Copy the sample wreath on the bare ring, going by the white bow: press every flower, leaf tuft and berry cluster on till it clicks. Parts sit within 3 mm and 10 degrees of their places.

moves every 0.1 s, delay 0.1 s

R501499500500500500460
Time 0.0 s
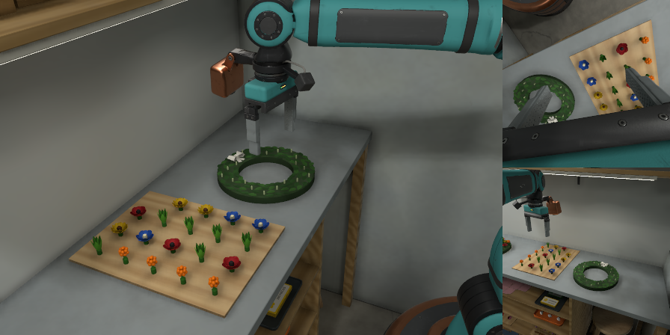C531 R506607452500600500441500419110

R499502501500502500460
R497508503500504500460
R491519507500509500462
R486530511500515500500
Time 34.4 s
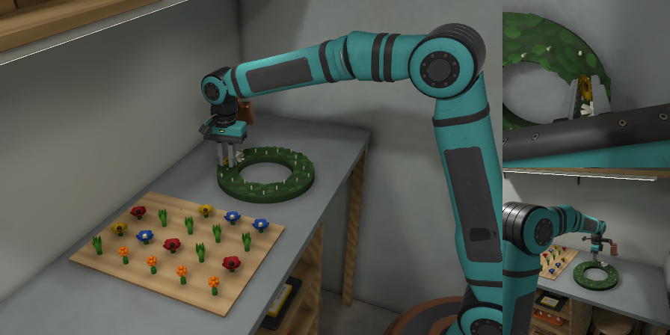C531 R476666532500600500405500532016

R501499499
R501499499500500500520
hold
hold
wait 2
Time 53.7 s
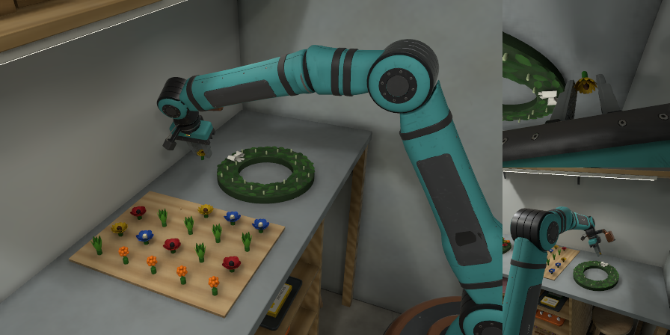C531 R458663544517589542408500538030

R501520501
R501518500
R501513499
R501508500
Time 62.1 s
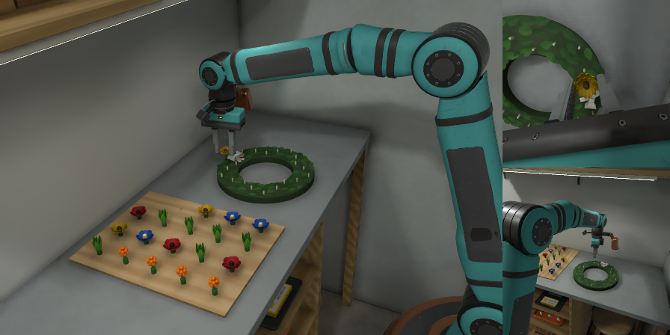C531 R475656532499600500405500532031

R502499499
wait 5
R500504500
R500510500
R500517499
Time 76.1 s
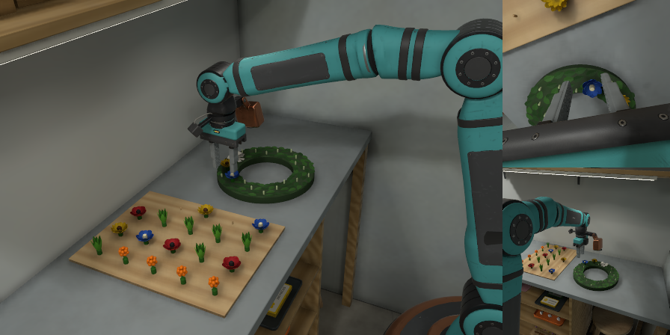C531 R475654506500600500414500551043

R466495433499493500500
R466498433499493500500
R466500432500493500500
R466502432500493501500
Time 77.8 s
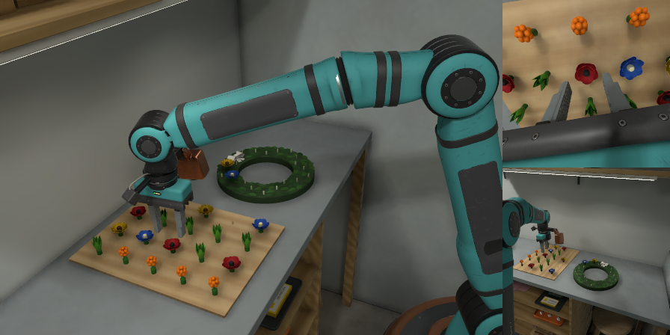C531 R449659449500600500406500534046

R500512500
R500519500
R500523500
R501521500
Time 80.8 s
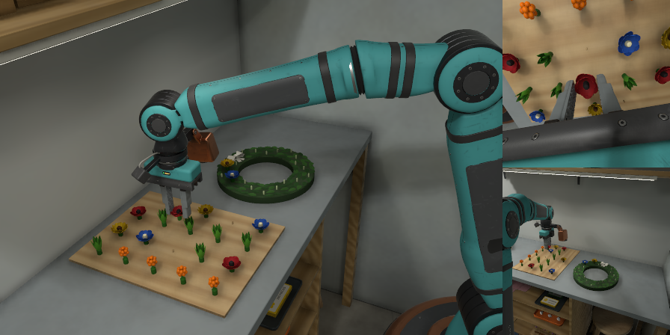C531 R457650459500600500408500538031

R549494555500507500500
R550497556500507500500
R550499556501507500500
R550502556501506499500
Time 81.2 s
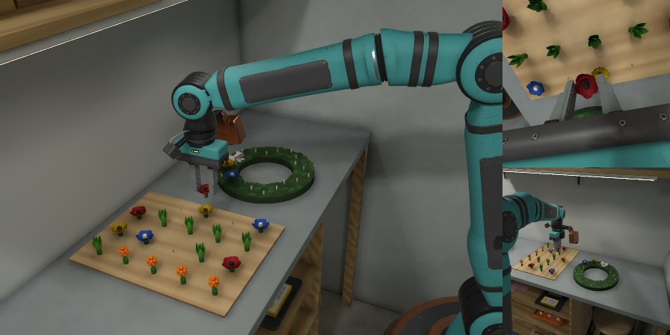C531 R469648474499600499410500544031

R550505556501506499500
R549509555501506499500
R547513552501506500500
R542516547501506500500
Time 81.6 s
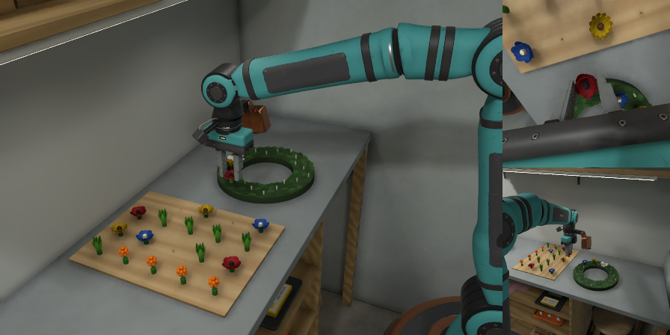C531 R484651494500600499414500550031

R534516537
R525513527500503500500
R515507516
R508503508
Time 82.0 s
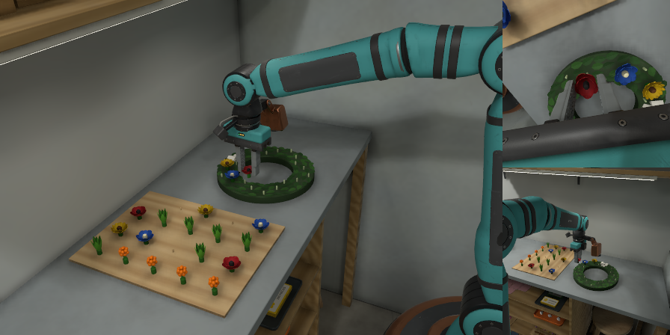C531 R492655504499600499416500554031

hold
hold
hold
hold
R500505499
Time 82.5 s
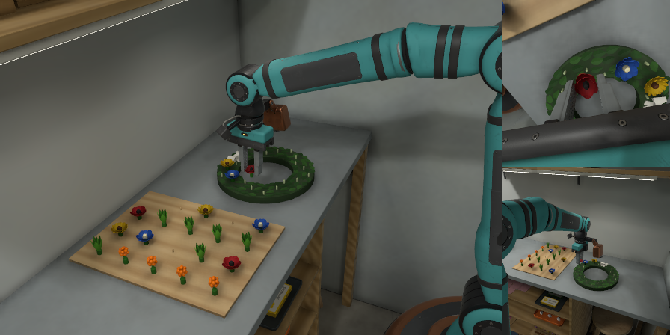C531 R493656506500600499416500554031

R499511499
R499518499
R500522499501501500500
R500523500
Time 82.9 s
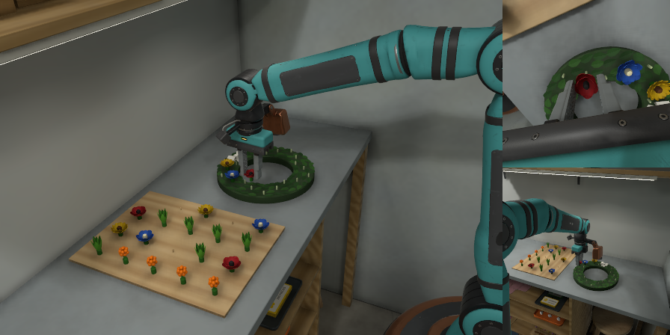C531 R493660505500600499416500554031

R501523500501500500490
R501521500500500500490
R501518500500500500490
R501515500500500499490
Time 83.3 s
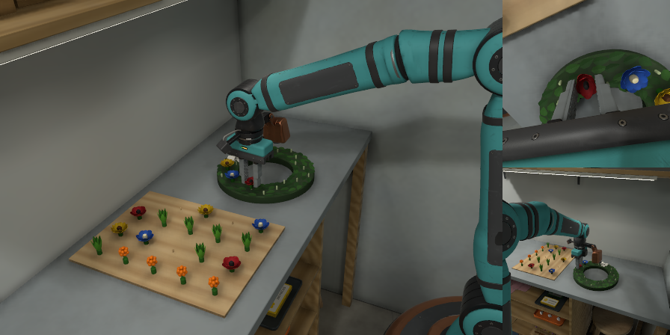C531 R493666505499600500416499554024

R501510500500500499490
R501506499500500499490
R501502499499500500490
R501501499499500500491
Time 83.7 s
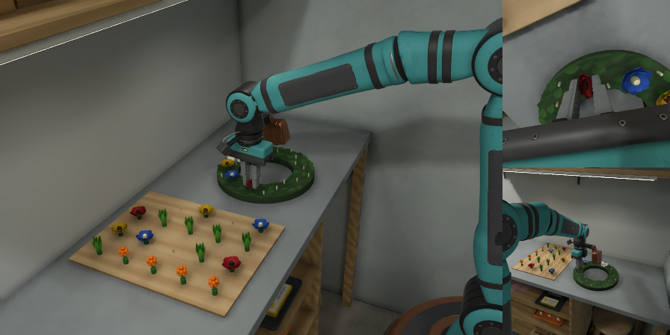C531 R493666505500600501416500554018

R501501499499500500491
R501501499500500500491
hold
hold
R501499500
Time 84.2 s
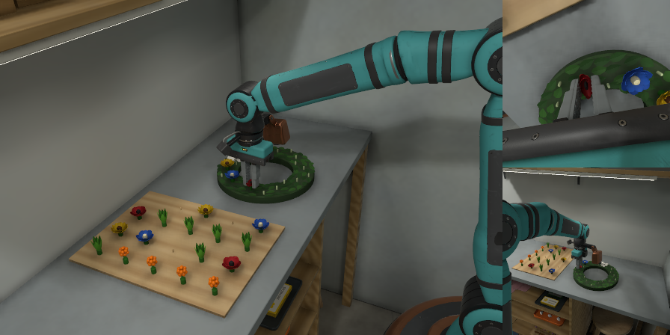C531 R493666505500600500416500554016

hold
hold
hold
R501499499500500500527
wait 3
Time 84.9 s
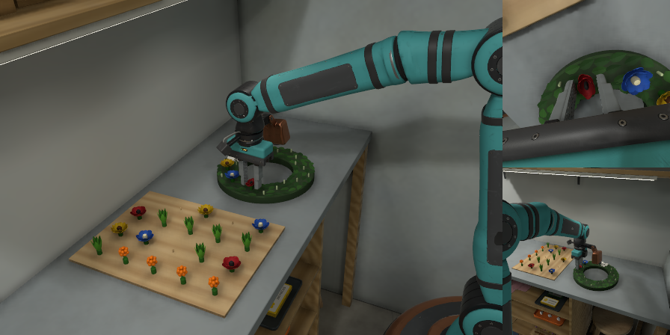C531 R493666505500600500416500554042

R501498500
R501494500
R500488500
R497477497
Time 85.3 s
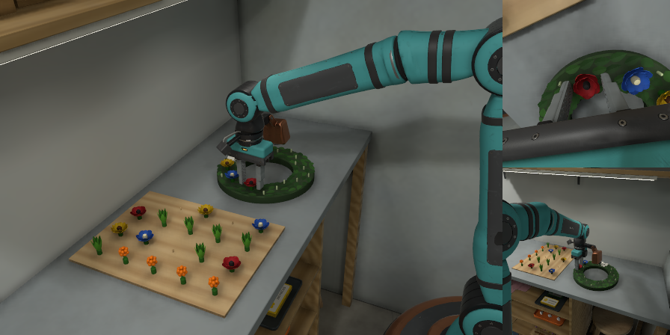C531 R493665505500600500416500554043

R492465493500499500500
R479466483500496500500
R465476472500492500500
R452491462500489500500
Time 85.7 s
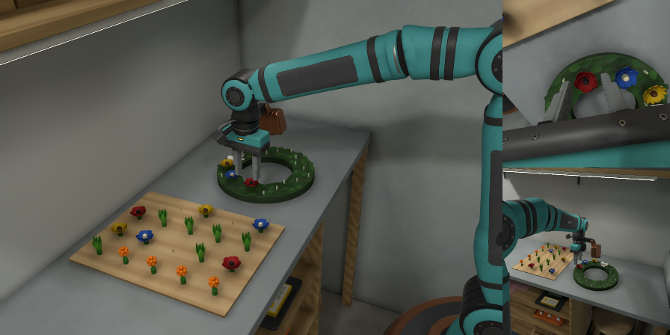C531 R489657502500600500415500552043

R446502458500488500503
R447507458500488500500
R451508460499488500500
R460507467499490500500
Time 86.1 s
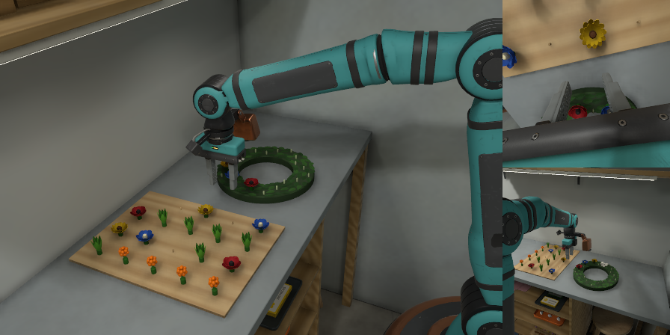C531 R474657489500600501409500542046

R470506476499492501500
R482503485
hold
hold
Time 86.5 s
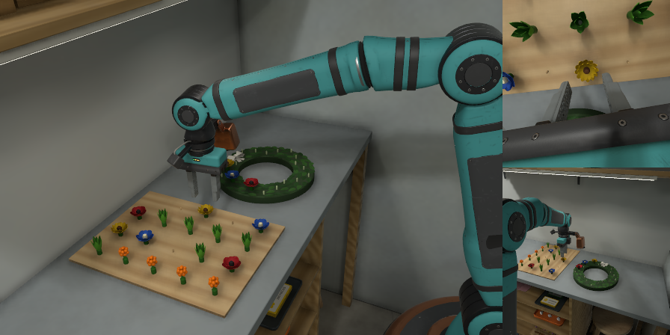C531 R465659481500600500406500534046

hold
hold
hold
R501505500
R501512500
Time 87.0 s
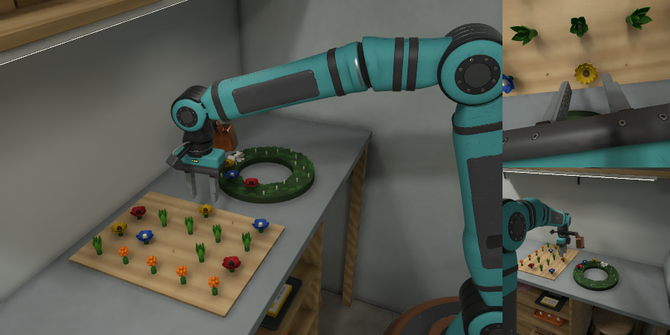C531 R465659481500600500406500534046

R501520500
R501524500
R501522500
R502517500
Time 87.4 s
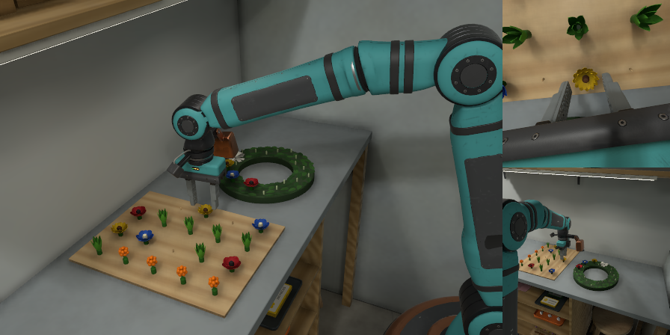C531 R464665481500600500406500534046

hold
hold
hold
R501500500500500500486
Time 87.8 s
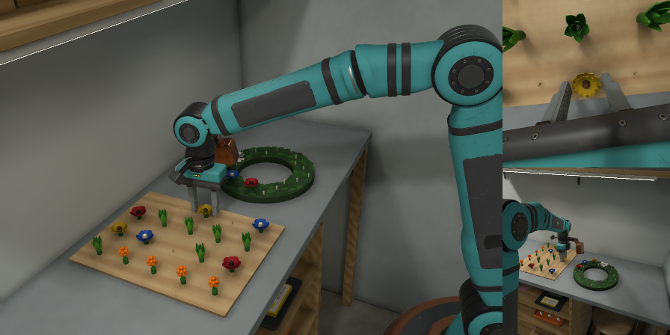C531 R465669481500600500406500534046

hold
hold
hold
R501499500500500500496
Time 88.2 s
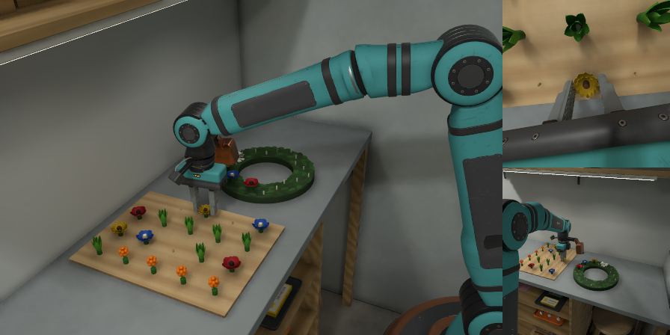C531 R465669481500600500406500534034

hold
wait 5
R501494500
R501488500
R501477500
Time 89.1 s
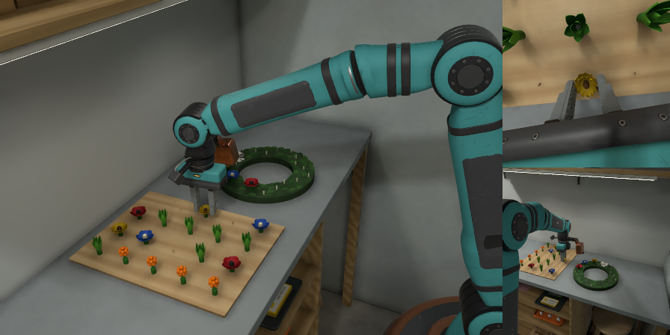C531 R465668481500600500406500534031

R503467501
R508456503500502500500
R518450507500504500500
R534455515500506500500
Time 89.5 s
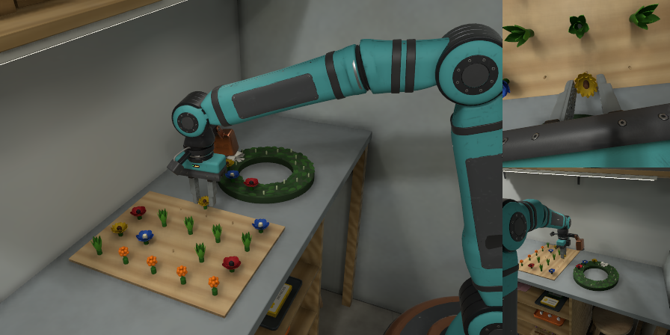C531 R465661481500600500406500534031

R549467522500507500500
R561481528500508500500
R567492530500509500500
R569501531500509500500
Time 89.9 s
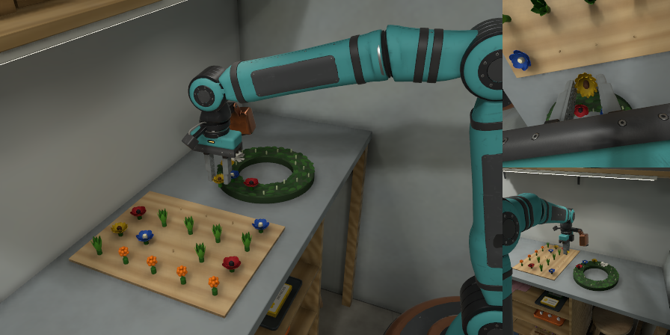C531 R477649487500600500408500540031

R569507531500509500500
R565513529500508500500
R559517526501508499500
R547517521501506499500
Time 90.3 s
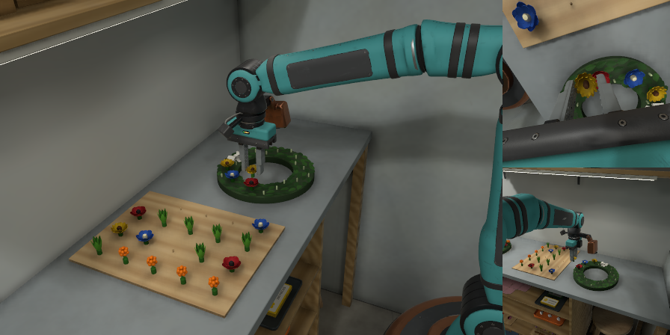C531 R499651499499600499413500550031

R535513515501505499500
R521508509
hold
R505501501
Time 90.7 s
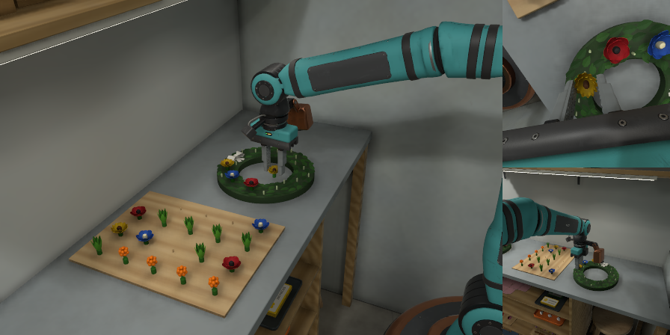C531 R509655504500600500416500554031

hold
hold
hold
R500504499
R500511499
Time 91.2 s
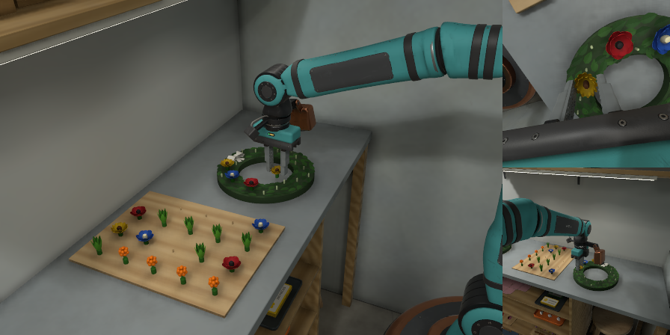C531 R510656505500600500416500554031

R500518499
R500522500
R501524500
R501523500500500501490
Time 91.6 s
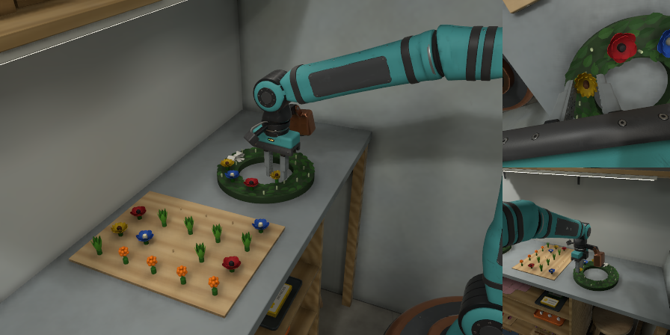C531 R510660504500600500416500554031

R501520499500500501490
R501518499500500500490
hold
R500506500
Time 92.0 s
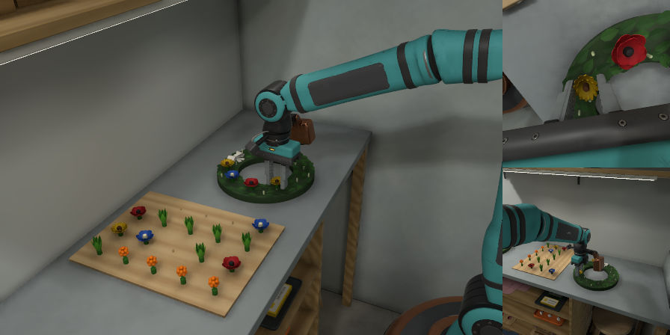C531 R510667504499600500416500554031

R500500500500500500490
R500495500500500500490
R501494500500500500490
R501494500500500500490
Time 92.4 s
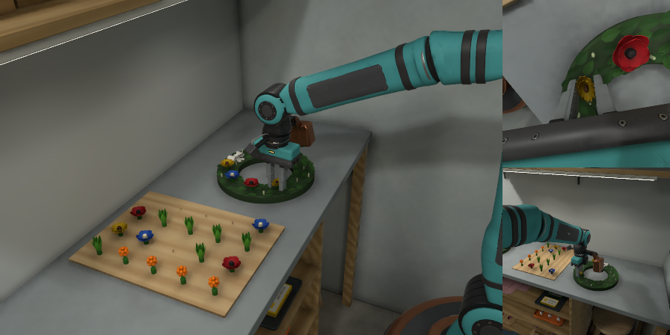C531 R510668504500600500416500554022

R501495500500500501490
R501496499500500501491
R501497499500500501491
R501497499501500500492
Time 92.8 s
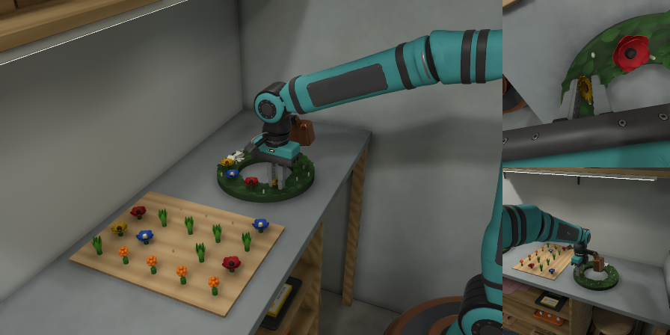C531 R510667505500600499416500554017

hold
hold
hold
R501499500
